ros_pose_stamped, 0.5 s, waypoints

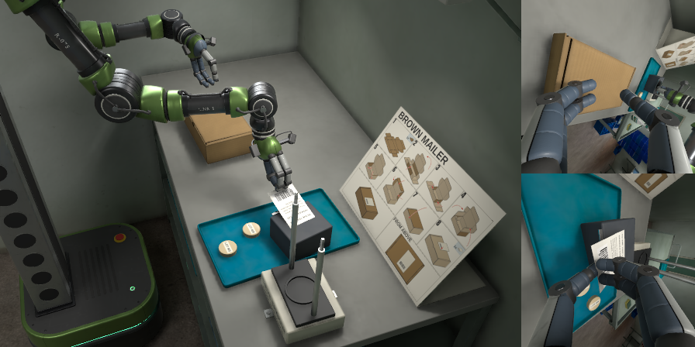R 585 -486 921, 11 -70 -71, 12 -70 71, 0, tips 0 -16 148, 12 -6 135, -12 -7 135. L 555 31 965, 22 -63 -74, 25 -70 67, 34, tips 0 26 145, 12 -25 147, -12 -25 147. Base. Camera 175 -1364 1814, 28 70 -66, 93 -37 0
right_pose: {position: {x: 0.5847, y: -0.4865, z: 0.9205}, orientation: {x: 0.920, y: 0.077, z: 0.030, w: 0.382}}
right_gripper: {position: 0.0000}
right_thumb: {thumb_x: 0.0000, thumb_y: -0.0160, thumb_z: 0.1476}
right_index: {index_x: 0.0115, index_y: -0.0064, index_z: 0.1350}
right_middle: {middle_x: -0.0115, middle_y: -0.0066, middle_z: 0.1349}
left_pose: {position: {x: 0.5549, y: 0.0309, z: 0.9647}, orientation: {x: 0.920, y: 0.160, z: 0.060, w: 0.353}}
left_gripper: {position: 0.0335}
left_thumb: {thumb_x: 0.0000, thumb_y: 0.0257, thumb_z: 0.1454}
left_index: {index_x: 0.0115, index_y: -0.0249, index_z: 0.1466}
left_middle: {middle_x: -0.0115, middle_y: -0.0248, middle_z: 0.1466}
base: {forward: 0.0000, left: 0.0000, turn_left: 0.000}

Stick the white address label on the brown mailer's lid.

right_pose: {position: {x: 0.5849, y: -0.4843, z: 0.9656}, orientation: {x: 0.920, y: 0.076, z: 0.029, w: 0.382}}
right_thumb: {thumb_x: 0.0000, thumb_y: 0.0036, thumb_z: 0.1390}
right_index: {index_x: 0.0115, index_y: -0.0148, index_z: 0.1301}
right_middle: {middle_x: -0.0115, middle_y: -0.0145, middle_z: 0.1306}
left_pose: {position: {x: 0.5543, y: 0.0323, z: 0.9628}, orientation: {x: 0.919, y: 0.164, z: 0.061, w: 0.352}}
left_gripper: {position: 0.0241}
left_thumb: {thumb_x: 0.0000, thumb_y: 0.0226, thumb_z: 0.1450}
left_index: {index_x: 0.0115, index_y: -0.0214, index_z: 0.1464}
left_middle: {middle_x: -0.0115, middle_y: -0.0218, middle_z: 0.1464}
